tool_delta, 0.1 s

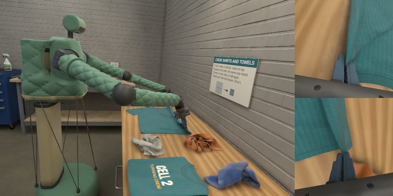R 320 505 1255, 39 92 5, 91 -39 13, 2. L 276 555 1886, 10 70 -70, -99 0 -14, 2. Base. Camera 1387, 2 24 97, 100 -7 0

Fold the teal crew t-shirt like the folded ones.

R501480504494500500501 L500500500500500500498 B500500500
